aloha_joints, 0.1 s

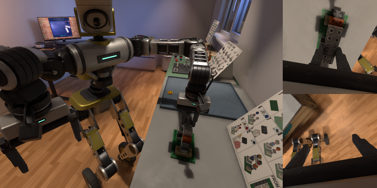R joints -10 117 17 123 115 -81 37, 332 -327 225, 0 0 -100, 0 -100 0, 110. L joints 94 29 -96 91 94 -86 1, 473 104 128, 0 0 -100, -88 -48 0, 31. Torso joints 325. Base. Camera 641 -339 520, -60 61 -51, 71 70 1
[1.644, 0.502, -1.678, 1.589, 1.632, -1.496, 0.014, 0.28, -0.180, 2.034, 0.301, 2.145, 2.009, -1.407, 0.649, 1.00, 0.325, 0.000, 0.000, 0.000]

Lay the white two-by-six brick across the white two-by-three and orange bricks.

[1.643, 0.503, -1.677, 1.590, 1.631, -1.497, 0.014, 0.40, -0.179, 2.035, 0.302, 2.144, 2.011, -1.408, 0.649, 1.00, 0.325, 0.000, 0.000, 0.000]
